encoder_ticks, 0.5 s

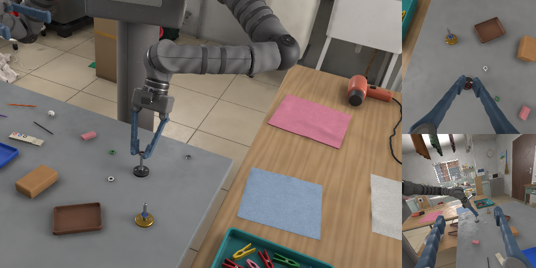R joints -16 26 39 137 -93 94 -72, 342 -238 1086, 42 91 -7, 91 -42 -3, 124. L joints 65 40 -83 116 -160 92 34, 530 108 857, 41 -12 -90, -28 -96 0, 17. Camera 1353 231 1539, -81 3 -59, -6 99 12
1870,2343,2487,3602,995,3112,1227,124,2790,2501,1104,3369,222,3100,2431,17

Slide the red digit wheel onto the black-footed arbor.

1870,2343,2487,3602,995,3112,1227,124,2782,2500,1101,3364,217,3092,2434,0
